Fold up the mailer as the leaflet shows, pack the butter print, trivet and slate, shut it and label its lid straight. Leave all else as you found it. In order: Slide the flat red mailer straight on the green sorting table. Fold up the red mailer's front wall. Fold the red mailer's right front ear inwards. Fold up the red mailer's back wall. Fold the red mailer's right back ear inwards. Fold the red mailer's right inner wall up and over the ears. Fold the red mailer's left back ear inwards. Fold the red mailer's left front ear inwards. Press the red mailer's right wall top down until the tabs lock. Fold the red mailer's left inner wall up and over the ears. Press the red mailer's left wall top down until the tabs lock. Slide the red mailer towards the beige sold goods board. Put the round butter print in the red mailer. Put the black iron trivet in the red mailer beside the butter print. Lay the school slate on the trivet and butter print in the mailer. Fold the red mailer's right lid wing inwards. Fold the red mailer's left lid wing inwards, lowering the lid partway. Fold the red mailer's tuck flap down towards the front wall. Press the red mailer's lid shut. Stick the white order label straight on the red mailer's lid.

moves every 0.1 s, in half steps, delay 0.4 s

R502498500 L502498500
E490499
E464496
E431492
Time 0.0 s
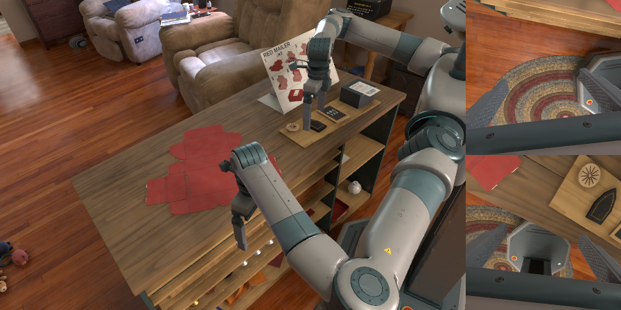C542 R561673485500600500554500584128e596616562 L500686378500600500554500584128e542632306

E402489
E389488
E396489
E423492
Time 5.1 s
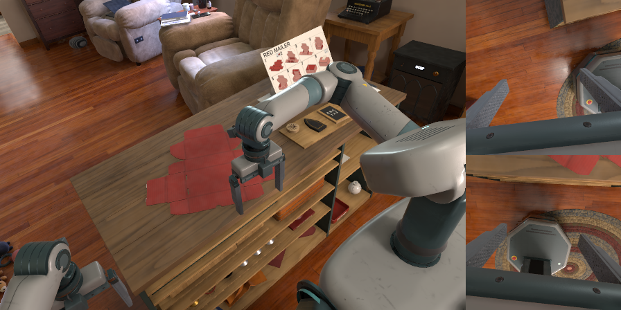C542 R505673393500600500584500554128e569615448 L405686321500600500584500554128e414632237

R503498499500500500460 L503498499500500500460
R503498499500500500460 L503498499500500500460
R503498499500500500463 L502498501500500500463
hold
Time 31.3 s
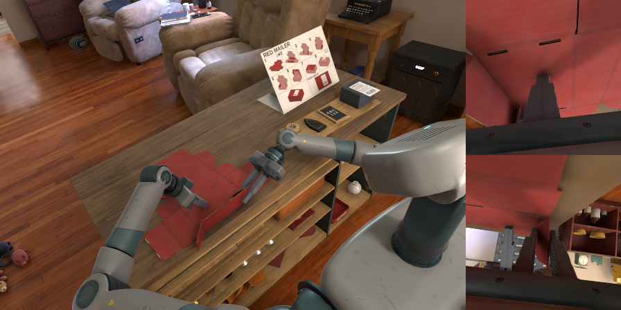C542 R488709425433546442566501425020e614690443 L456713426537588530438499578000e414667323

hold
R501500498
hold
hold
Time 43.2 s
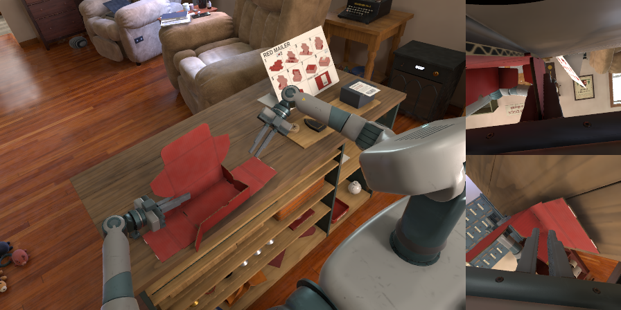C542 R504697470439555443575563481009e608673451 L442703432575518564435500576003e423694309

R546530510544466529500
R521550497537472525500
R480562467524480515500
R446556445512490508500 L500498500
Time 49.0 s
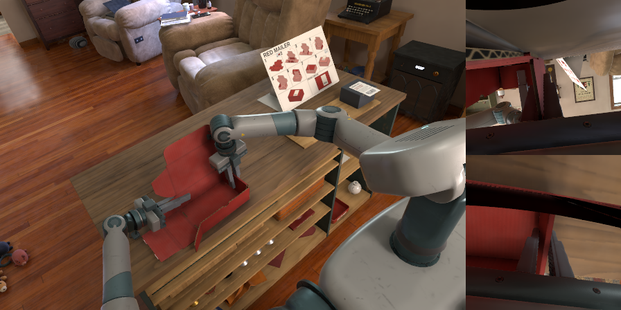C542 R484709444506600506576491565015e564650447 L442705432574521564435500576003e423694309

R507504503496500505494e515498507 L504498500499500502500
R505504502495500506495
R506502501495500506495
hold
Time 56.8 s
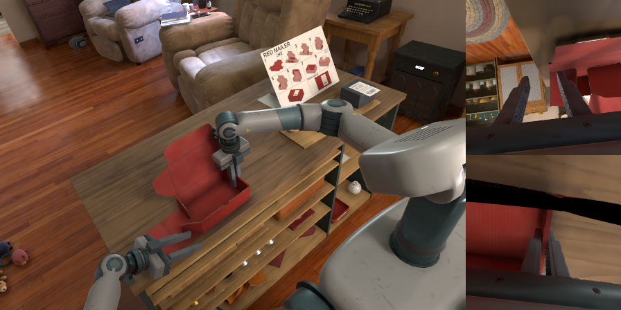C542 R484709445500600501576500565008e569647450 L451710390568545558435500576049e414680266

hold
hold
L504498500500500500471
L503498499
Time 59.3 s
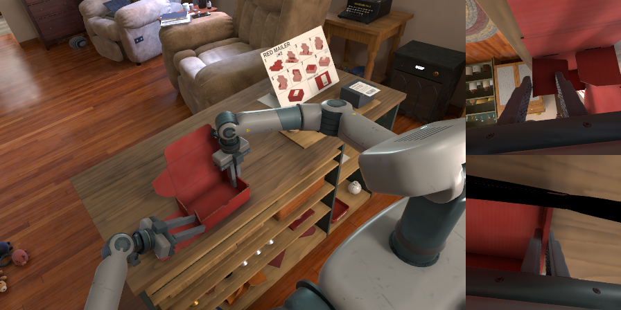C542 R484709445500600501576500565008e569647450 L452701397567546558435499576043e412679274

L539486507505528572492
L541486507506528575500
L540486509506528575492
L538484508506528575500
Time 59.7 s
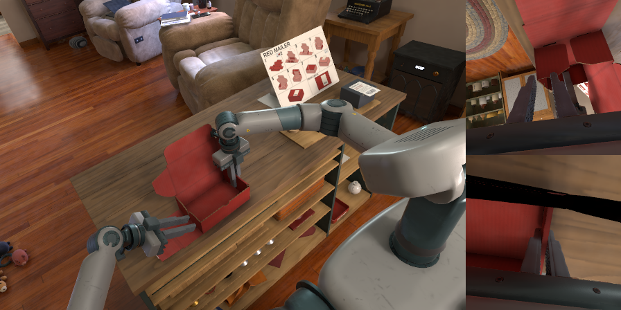C542 R484709445500600501576500565008e569647450 L452694394560560553444483581026e409671274

L537482510506530575490
L536480512505530577500
L535480514505528577500
L532484526507528576500e513464627
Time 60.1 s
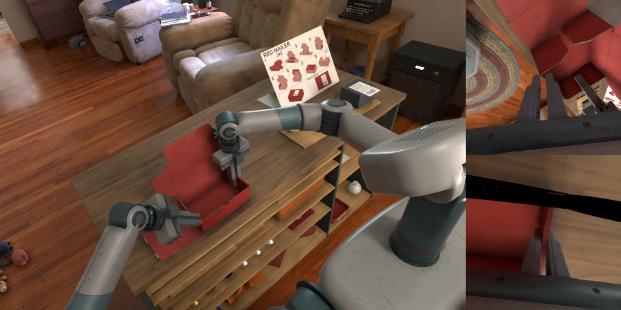C542 R484709445500600501576500565008e569647450 L458693395539579547469463588010e407666287

L529490537507528576500
L529494548506530575500
L529496557506528575500
L530494560506528575500e546458640
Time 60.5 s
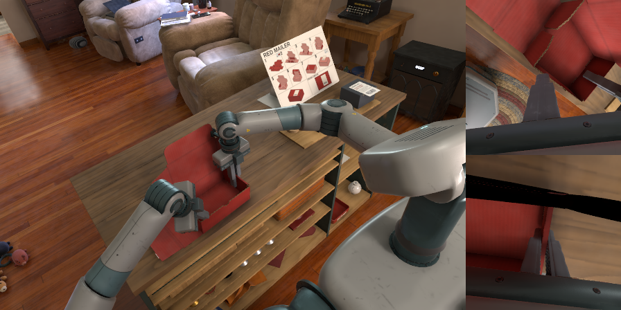C542 R484709445500600501576500565008e569647450 L463690397510588546502454589000e407661305

L529494562506528575500e549422634
L529492562507528576500e550390626
Re496500498 L529492562507530576500e564370626
L529490562506530575500e580372624
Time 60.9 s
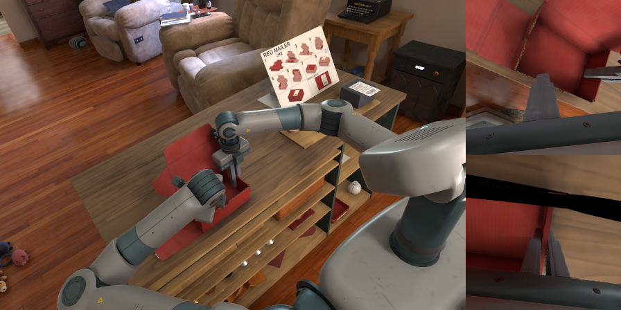C542 R484709445500600501576500565008e569647450 L467690405485586549531457585000e411658322

Re496506498 L533492563504528574500e595378624
L545490571503524565500e619384624
L560494576504520554500e627418617
L576498580503514537500e625452603
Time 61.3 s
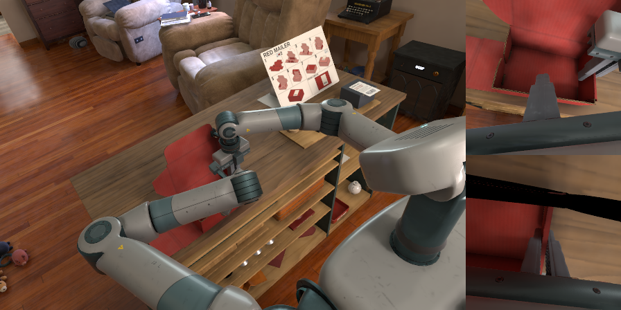C542 R484709445500600501576499565008e569646450 L472689415459572557559474576000e419643343

L583508577e617468586
L567526557e588488562
L541540532e553508537
L516542509
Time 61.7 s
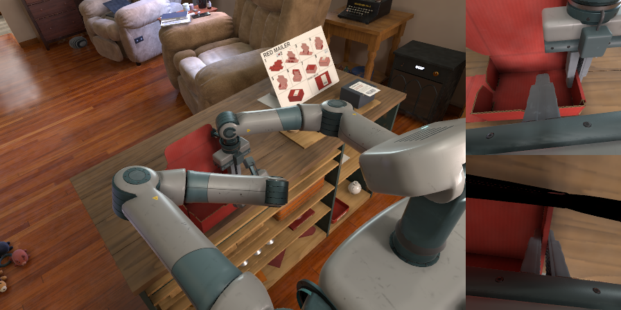C542 R485709445500600500576500565008e569647450 L481688429444551565575498566000e442623368

L504534500
L501520498
hold
hold
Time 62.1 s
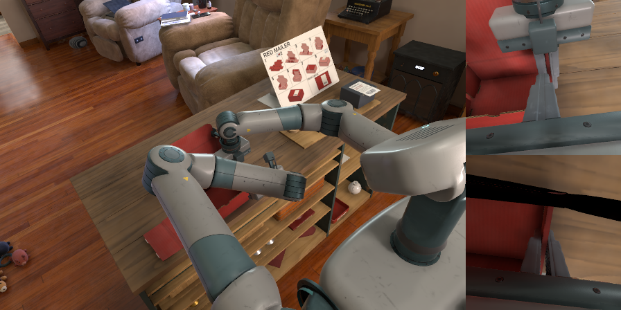C542 R485709445500600501576500565008e569647450 L489693436443549566576500565000e453622376

hold
R499498497500500500509 L501526498
L501534498
L501534498
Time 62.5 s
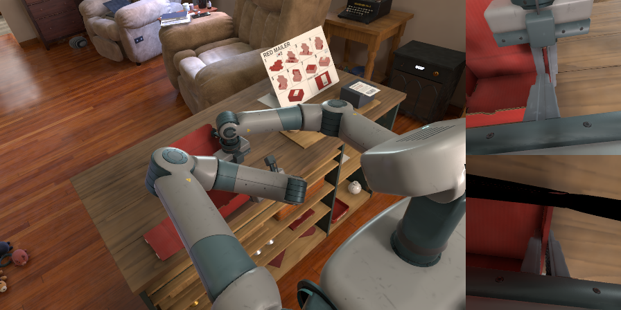C542 R485709445500600501576500565008e569647450 L489694436443548567576499565000e454623377

R501498498500500500509
hold
hold
hold
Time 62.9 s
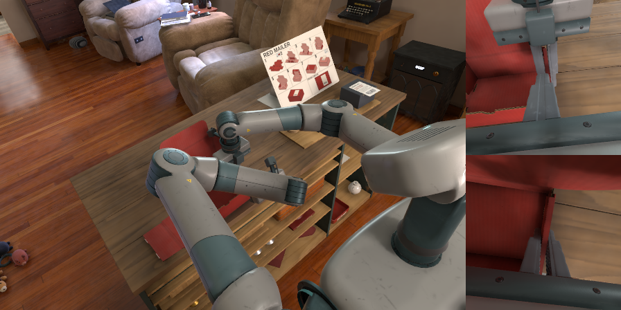C542 R485709445500600500576500565009e569647450 L489694436443547567576499565000e454624377

L501530498
hold
hold
L501532498
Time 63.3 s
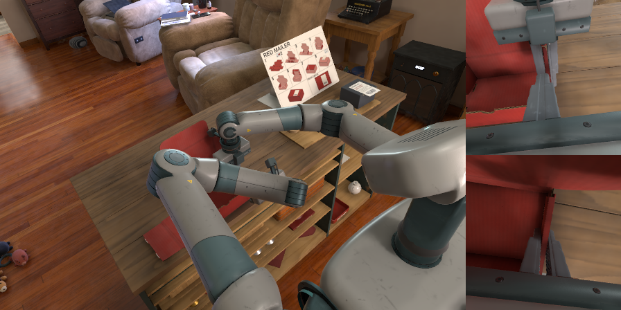C542 R485709445500600501576500565009e569647450 L489695436442546568576499565000e454625377

hold
hold
hold
hold
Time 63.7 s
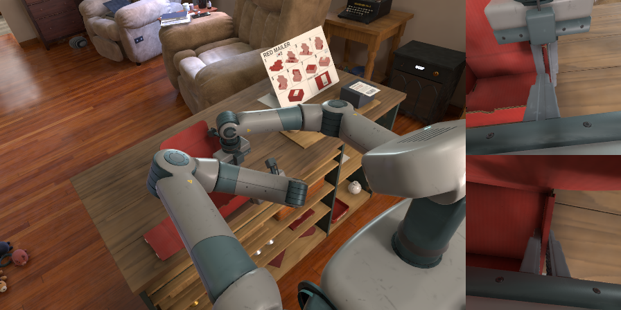C542 R485709445500600500576500565009e569647450 L489695436442546568576499565000e454625377

hold
hold
hold
L501532498
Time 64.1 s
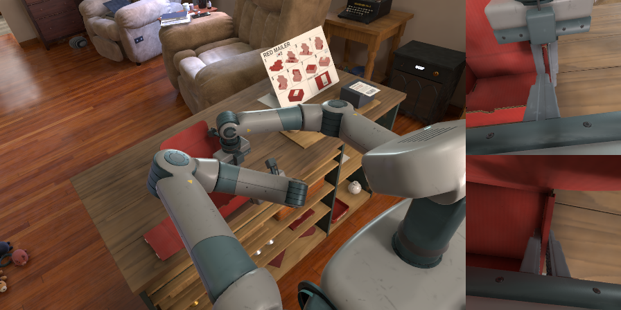C542 R485709445500600500576500565009e569647450 L489695436442546568576499565000e454625377

hold
hold
hold
L501532498
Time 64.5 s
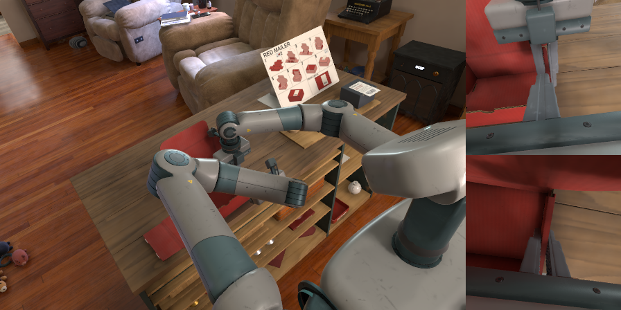C542 R485709445500600500576500565009e569647450 L489695436442546568576499565000e454625377

hold
hold
hold
L501534498
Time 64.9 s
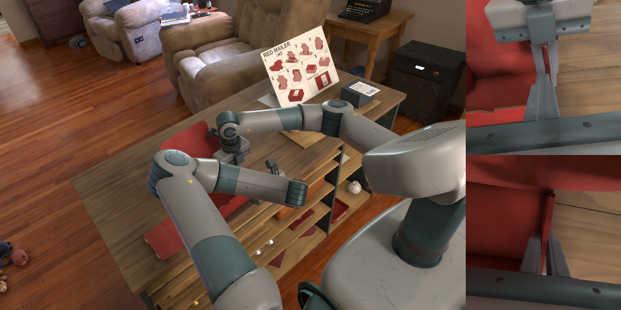C542 R485709445500600500576500565010e569647450 L489695436442546568576499565000e454625377

hold
hold
hold
hold
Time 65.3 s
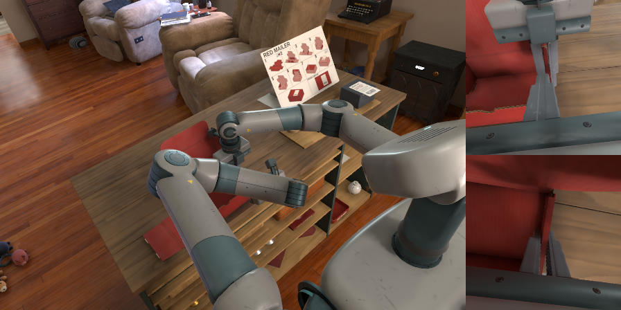C542 R485709445500600500576500565010e569647450 L489695436442546568576499565000e454625377

hold
hold
hold
hold
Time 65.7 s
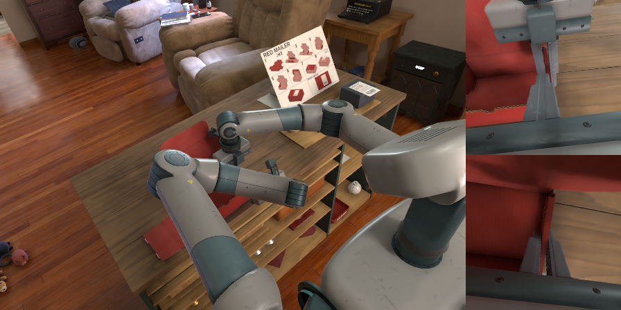C542 R485709445500600500576500565010e569647450 L489695436442545568576499565000e454625377

hold
hold
hold
hold
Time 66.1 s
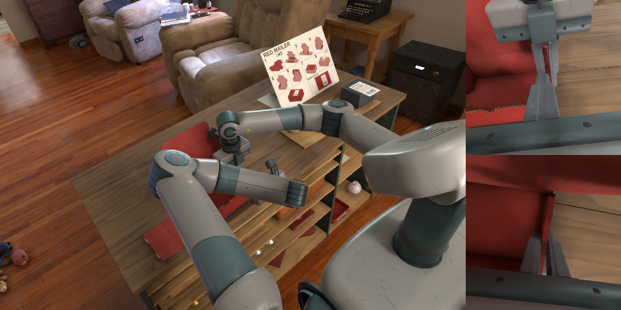C542 R485709445500600500576500565010e569647450 L489695436442545568576499565000e454625377

hold
hold
hold
hold
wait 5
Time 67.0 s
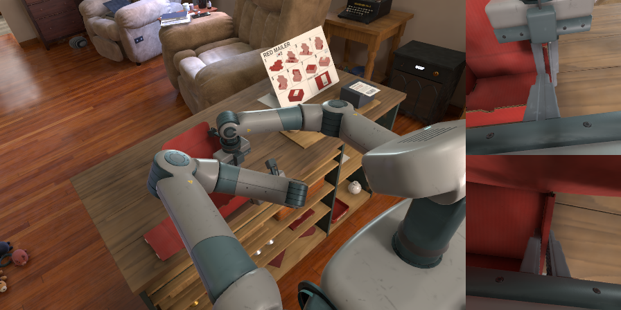C542 R485709445500600500576500565010e569647450 L489695436442545568576499565000e454625377

hold
hold
hold
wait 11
R499498497500500500490 L493490490e484476486
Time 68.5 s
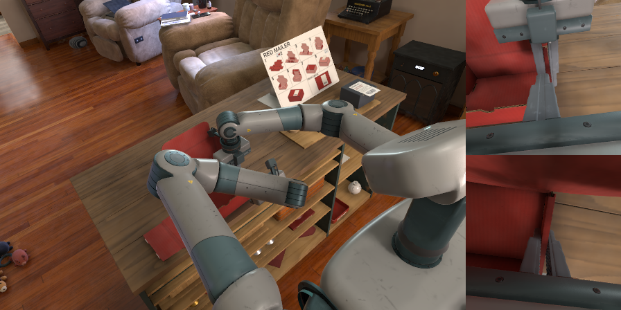C542 R485709445500600500576500565010e569647450 L489695436442545568576499565000e454625377

L479454479e463448470
L449440453e436438447
L420440429e407444425
L400464411497502492500e385460400
L392482409498504486500e372466376
L396496420495510473500e361462341
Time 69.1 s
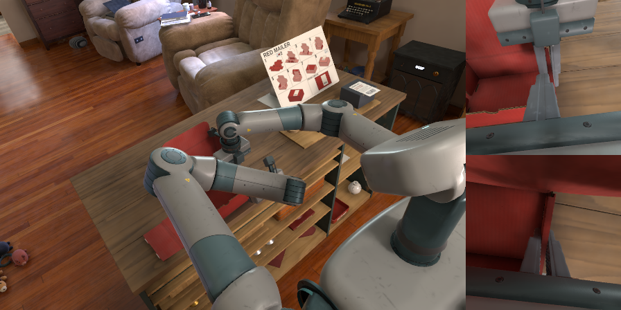C542 R485709445500600500576500565009e570647450 L486691434443549566576500565000e450620374

L405506433492514459500e357472308
L413510441492518450500e360486276
L419512446492520446500
L419514446491522443500
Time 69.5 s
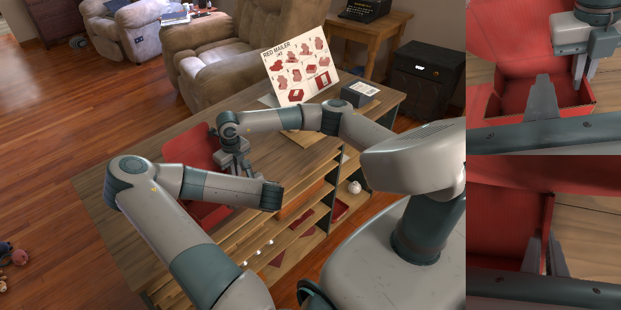C542 R485709445500600500576500565009e569647450 L472686422447552567577497564000e437614362

L417512445490524440500
R503498499 L421508447492522441500e456512282
R503498499499500502500 L432502452493520447500
R504498500497500503500 L443500461495516454500
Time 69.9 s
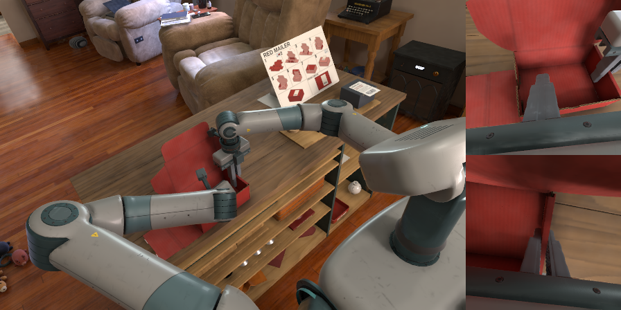C542 R484709445500600500576500565009e570647450 L455689412473569567580477556000e410612319

R504498502495500506500 L448498465497516459500e497512404
R504500502492500507500 L445502466496514461500e496536421
R504500502491500509500 L440506462495514463500e493562422
R504498500491500509500 L438510457495514463500e495574434
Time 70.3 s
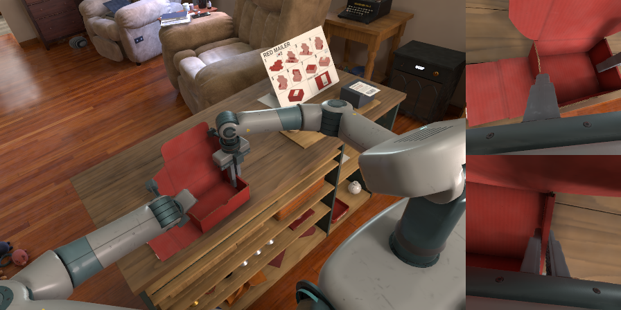C542 R484709444500600500576500565009e570647450 L443691403503576565575456549000e404613288

R504498500491500511500 L430516446496514461500e498578442
R506498501490500513500 L417522436495516458500
R505498502490500513500 L406528427494518455500
R505498502491500511500 L403530423496518456500
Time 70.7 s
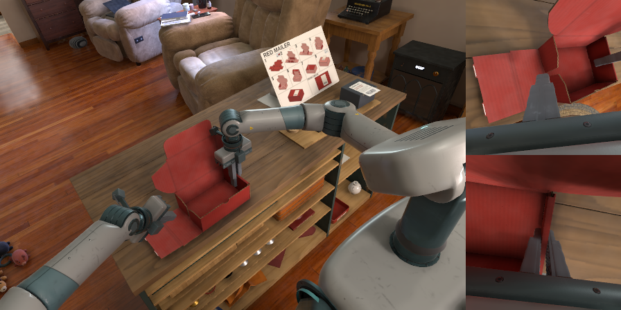C542 R485709445495600496576506565009e573649451 L433692397524575561568442545000e404620274

L421544438497516459500
R503498499 L447564458498514466500
L496570498499510478500e492538556
L544564538e493526565
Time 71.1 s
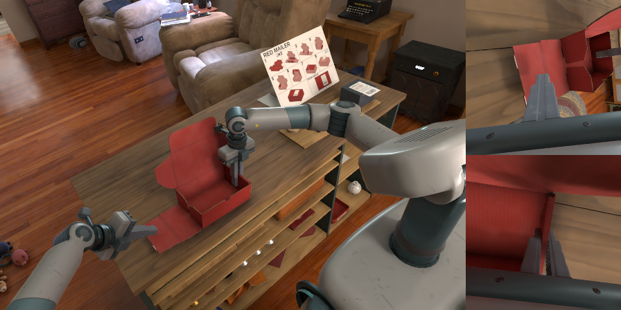C542 R485709445490599491575514565009e577650452 L420696388543571556558430543000e404629268

R503498499503500497500 L557542548
R501498498508500493500 L544522533
R500498496512500488500
R498498495514500484500
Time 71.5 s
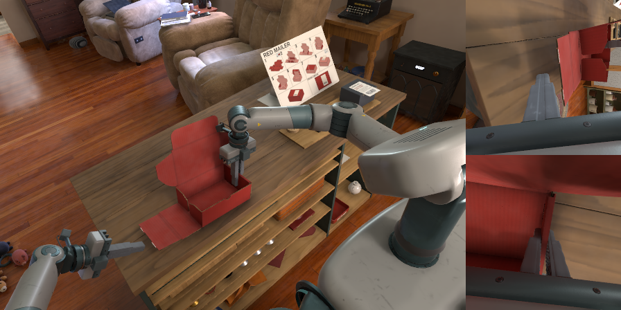C542 R485709445488599489575516564009e579651452 L412706382560561552547421539000e403637271

R497498497514500484500
R499498497513500486500
R501498498509500491500
hold
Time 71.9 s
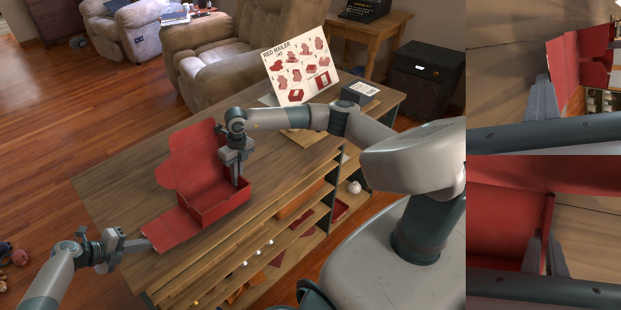C542 R485709445492599493575510565009e576650452 L419710388560561551547421539000e403639277

hold
hold
L512470508501500498500
L519444515504500495500
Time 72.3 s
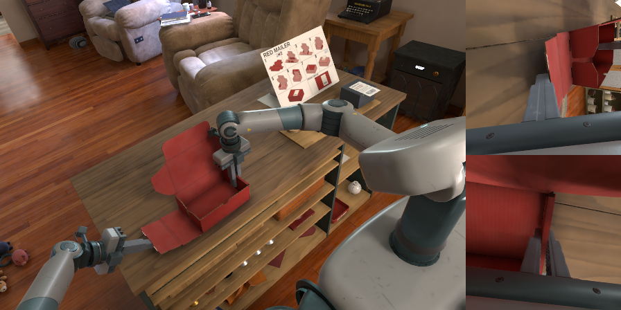C542 R484709445499600500576501565009e570647450 L419710388560561551547421539000e403639277

L532424526505500494500
L541422532506500492514
L551430538506500492500
L558442546508500493523
L565458551508500493500
